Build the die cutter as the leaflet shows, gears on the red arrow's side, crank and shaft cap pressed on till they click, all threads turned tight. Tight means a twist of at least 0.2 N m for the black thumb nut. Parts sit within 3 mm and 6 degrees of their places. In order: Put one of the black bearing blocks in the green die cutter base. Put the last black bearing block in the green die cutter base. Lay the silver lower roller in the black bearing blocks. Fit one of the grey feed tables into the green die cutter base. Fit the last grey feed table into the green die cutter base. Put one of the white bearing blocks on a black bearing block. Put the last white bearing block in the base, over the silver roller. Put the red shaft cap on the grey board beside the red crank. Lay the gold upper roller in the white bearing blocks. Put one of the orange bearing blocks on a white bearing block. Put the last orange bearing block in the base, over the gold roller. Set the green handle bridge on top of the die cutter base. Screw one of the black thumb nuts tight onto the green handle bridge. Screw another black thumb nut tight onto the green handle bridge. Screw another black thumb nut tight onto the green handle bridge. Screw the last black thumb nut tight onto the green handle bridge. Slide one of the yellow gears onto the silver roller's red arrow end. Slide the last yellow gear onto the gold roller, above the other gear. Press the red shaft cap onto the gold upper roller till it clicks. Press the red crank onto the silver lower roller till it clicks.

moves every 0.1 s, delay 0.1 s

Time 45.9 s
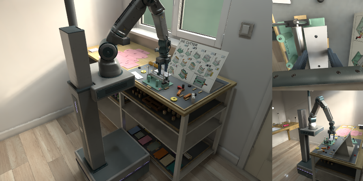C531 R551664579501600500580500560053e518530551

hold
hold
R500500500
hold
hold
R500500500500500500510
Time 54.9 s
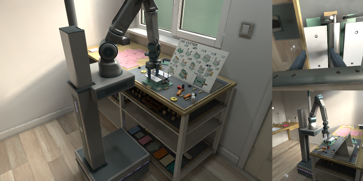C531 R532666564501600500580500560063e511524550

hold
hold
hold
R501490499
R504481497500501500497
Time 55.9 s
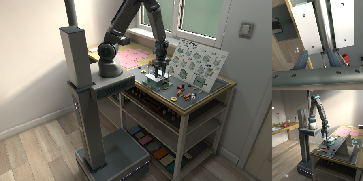C531 R544660554500600500589501545046e509522539

R544499465500517500497
R544500465500517500500
R544500466500516500496
R544500466500516499500
R544500466500517499496
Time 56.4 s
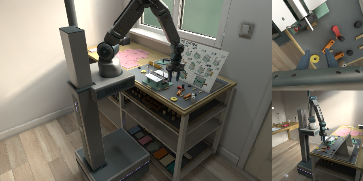C531 R566659535500600500598500517039e516528528

R544501465499517499500
R543503467499517500500
R541506468500516500500
R537509471500514500497
R527512478500510499500
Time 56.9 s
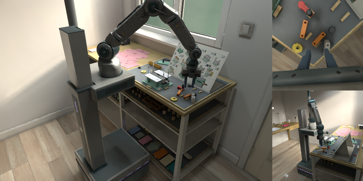C531 R586660517500600501599500488032e525538520

R517514487500506499500
R507510494500503499500
hold
hold
hold
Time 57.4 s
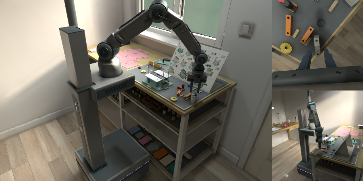C531 R592665512501600500598500480032e530545517

hold
R500509501
R500519501
R500527501
R500526500
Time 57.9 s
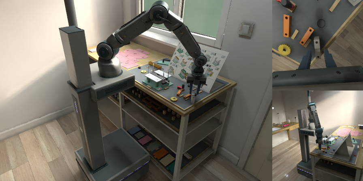C531 R592670512501600500598500480032e532547517

R499520500
R500512500
hold
R500501500
hold
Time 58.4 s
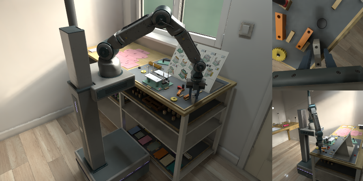C531 R593677512501600500598499480032e535553517

R500500500500500500468
hold
hold
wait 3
R500489501
R500476501
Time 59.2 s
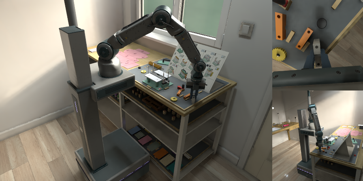C531 R593677512501600500598499480015e535553517

R500460500
R497452501500501500500
R490451510500503500500
R481457521500506501500
R473467531500508501500
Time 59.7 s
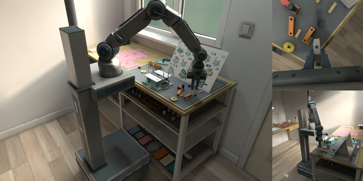C531 R591658514501600500598499479015e527540519

R468475536500510501500
R464482538500511500500
R463486539500512500500
R462489540500512501500
R463491541500512501500
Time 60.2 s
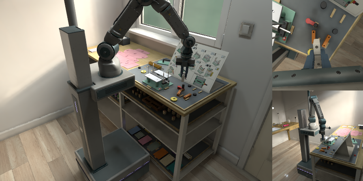C531 R576646532501600500592499462015e513526531

R462492541500511500500
R462492541500511500500
R462491540500511501500
R463491540501512501500
R463492541501512500500
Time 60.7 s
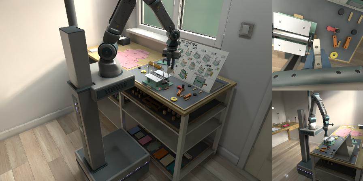C531 R557642554501600500583499444015e501518543

R463493541500512500500
R463494541500511500500
R463495541500511501500
R464498539501511500500
R467501536500511500500
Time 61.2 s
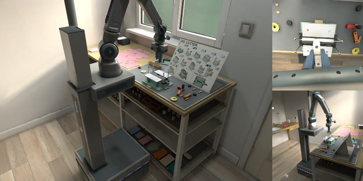C531 R539639575501600500570500428015e489513551

R475507527500508500500
R485511517500505501500
R493509507
hold
hold
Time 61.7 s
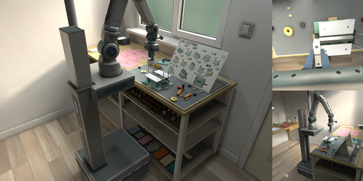C531 R529642588500600500560500420015e487513556

hold
hold
R500501500
R500503500
R500506500500500499500
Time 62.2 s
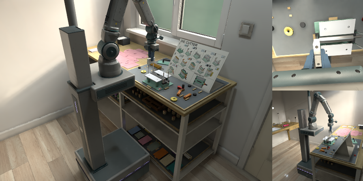C531 R529642588500600500560500420015e487514556

R500506500
R500506500
R500506500
R500506500
R500505500
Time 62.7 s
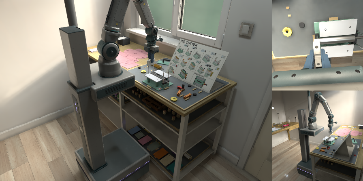C531 R529645588501600500560500420015e489515558

R500504500
hold
hold
hold
R500509500
R500520500
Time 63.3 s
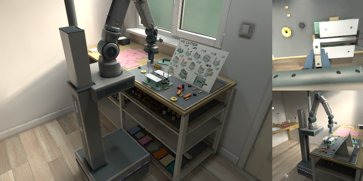C531 R529647588501600500560499420015e491515559

R500530500
R500533500
R500530500
R500523500
R500512500
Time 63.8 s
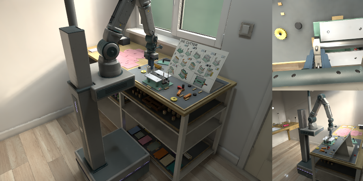C531 R529660588501600500560499420015e501522566

R500504500501500500510
R500500500501500500509
R500499499500500500500
hold
hold
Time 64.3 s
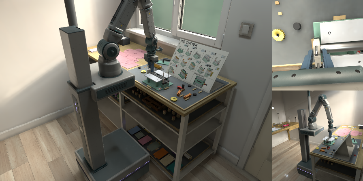C531 R529663588501600500560500420024e504524568

R500500500
hold
hold
R500490500
R500479501
R503466503
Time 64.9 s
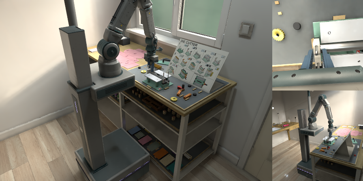C531 R529662588501600500560500420024e503523567

R507459506
R512454510
R514452512
R516452513
R516452513
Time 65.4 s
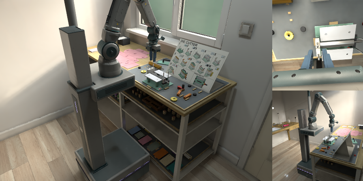C531 R533642591501600500560500420024e490515558

R516453513
R515453513
R515455513
R514459512
R511468509
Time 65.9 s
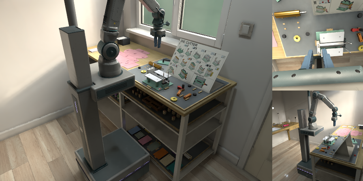C531 R541617598501600501560500420024e482511554

R508477506
R504488503
hold
R500500500
hold
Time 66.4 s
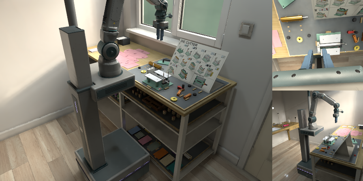C531 R544607600501600501561500420024e480511553

hold
B499500501
B498500504
R500500500 B496500509
B493500516
B490500521
B488500526
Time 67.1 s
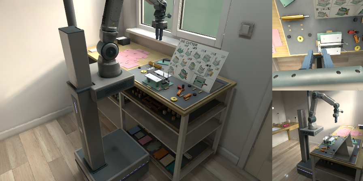C531 R542607601501600501562500422024e479511553

R499500500 B486500531
B483499536
B481499540
B479499544
B477499548
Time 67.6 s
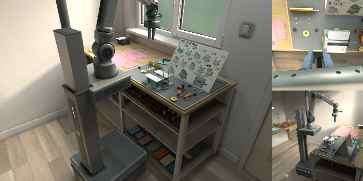C531 R527607607500600501571500429024e470511552

B474499553
R499499500 B472498558
B470498562
B469498565
B467498567
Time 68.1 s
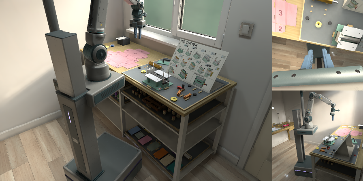C531 R501607612500600501583500444024e456511547

B466498571
B464497576
B462497579
R500500500 B461497581
B460497581
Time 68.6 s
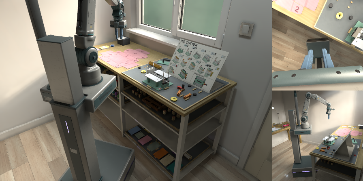C531 R466607612500600501594500467024e439511537

B459497585
B458496587
B457496589
B457496590
R500500500 B456496590
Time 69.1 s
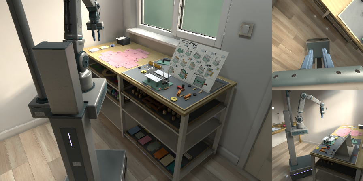C531 R427607599500600501600500497024e423511519

B456496592
B455496592
B456496592
B456495592
B456495592
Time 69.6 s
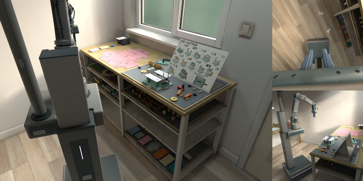C531 R391607572500600501596500529024e413511496

B456495590
B456496587
B457496587
B458496586
B459496586
